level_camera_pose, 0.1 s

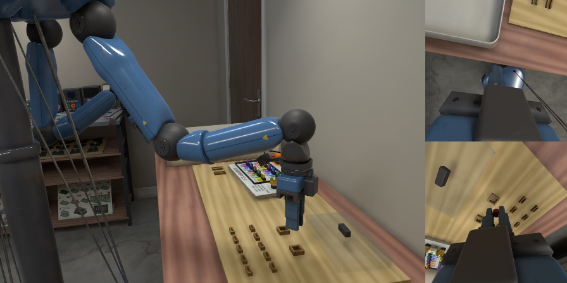R 171 403 697, 0 100 -1, -58 0 -82, 15. L -268 366 1312, 40 91 7, 18 0 -98, 0. Base. Camera 497, -1 28 96, 100 4 0
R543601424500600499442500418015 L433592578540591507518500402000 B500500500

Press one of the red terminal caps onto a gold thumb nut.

R543601438500600500442500418000
